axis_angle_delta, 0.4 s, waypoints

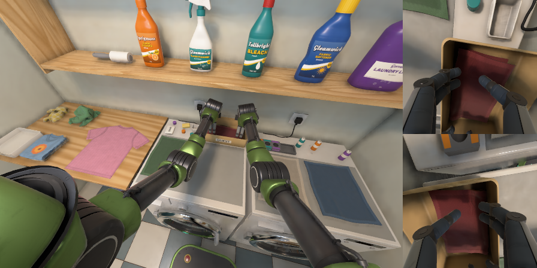R 799 -35 84, 0 0 -100, -100 1 0, 32, tips 0 -25 146, 12 24 147, -12 24 147. L 789 135 83, 0 0 -100, 99 12 0, 32, tips 0 25 146, 12 -24 147, -12 -24 146. Base. Camera 114 22 756, 66 19 -73, 27 -96 0

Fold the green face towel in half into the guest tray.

right position: -0.1 0.0 3.4; rotation: -0.19 -0.98 0.00 1.1; gripper: 4.3; thumb: 0.0 -0.6 0.0; index: 0.0 0.6 0.0; middle: 0.0 0.6 0.0
left position: -0.2 -0.1 3.3; rotation: 0.28 -0.96 -0.01 1.0; gripper: 4.3; thumb: 0.0 0.6 0.0; index: 0.0 -0.7 0.0; middle: 0.0 -0.6 0.0
base: 0.0 0.0 0.0
